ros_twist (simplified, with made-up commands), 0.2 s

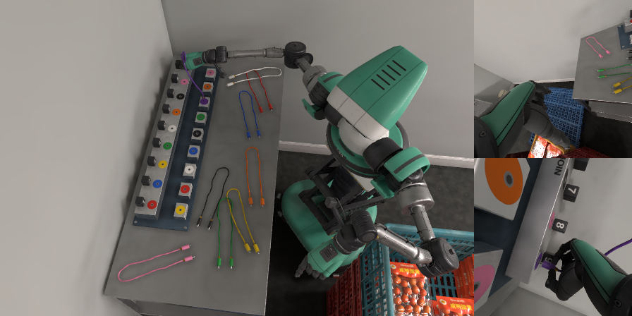R 398 -837 92, 11 -88 -45, 99 13 0, 2, tips 18 35 107, 19 58 109, 6 46 62, -10 44 55, -22 43 50. L 519 310 316, 0 0 -100, -100 0 0, 72, tips 15 12 123, 16 -105 124, 6 -43 74, -10 -40 66, -22 -39 60. Base. Camera 846 467 1412, -25 -45 -86, -86 51 -2

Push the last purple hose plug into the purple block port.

right_twist: {linear: {x: 0.001, y: 0.003, z: -0.019}, angular: {x: 0.00, y: 0.00, z: 0.00}}
right_gripper: {position: 0.000}
right_thumb: {thumb_x: 0.000, thumb_y: 0.000, thumb_z: 0.000}
right_index: {index_x: 0.000, index_y: 0.000, index_z: 0.000}
right_middle: {middle_x: 0.000, middle_y: 0.000, middle_z: 0.000}
right_ring: {ring_x: 0.000, ring_y: 0.000, ring_z: 0.000}
right_little: {little_x: 0.000, little_y: 0.000, little_z: 0.000}
left_twist: {linear: {x: 0.000, y: 0.000, z: 0.000}, angular: {x: 0.00, y: 0.00, z: 0.00}}
left_gripper: {position: 0.072}
left_thumb: {thumb_x: 0.000, thumb_y: 0.000, thumb_z: 0.000}
left_index: {index_x: 0.000, index_y: 0.000, index_z: 0.000}
left_middle: {middle_x: 0.000, middle_y: 0.000, middle_z: 0.000}
left_ring: {ring_x: 0.000, ring_y: 0.000, ring_z: 0.000}
left_little: {little_x: 0.000, little_y: 0.000, little_z: 0.000}
cmd_vel: {linear: {x: 0.000, y: 0.000}, angular: {z: 0.00}}
